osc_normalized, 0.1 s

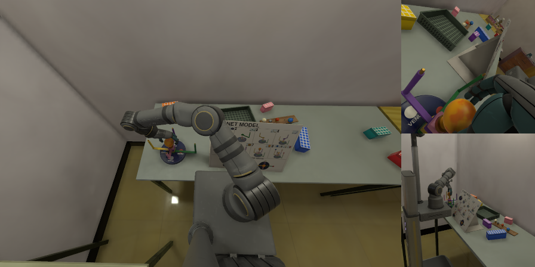R 325 331 142, 0 0 -100, 0 -100 0, 58, tips 13 4 105, 18 74 106, 3 75 106. Base. Camera 8 162 752, 52 1 -86, 2 -100 0

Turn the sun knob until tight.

[-0.001, 0.002, 0.000, 0.003, 0.000, 0.323, -0.46, 0.000, 0.000, 0.000, 0.000, 0.000, 0.000, 0.000, 0.000, 0.000, 0.000, 0.000, 0.000]
